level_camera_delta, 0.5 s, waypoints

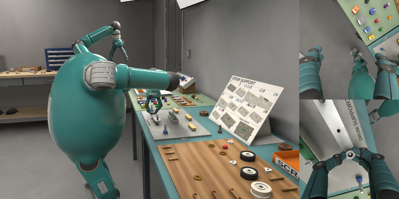R 14 420 1386, -1 100 -3, -98 -1 19, 10, tips 0 -14 143, 12 14 146, -12 13 146. L -232 121 1758, 4 100 3, 87 -2 -50, 126, tips 0 75 145, 12 -74 147, -12 -74 147. Base. Camera 469, -1 24 97, 100 2 0

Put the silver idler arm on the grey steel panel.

R501504499501504505490t500531481i500472485m500475487 L500500500 B500500500
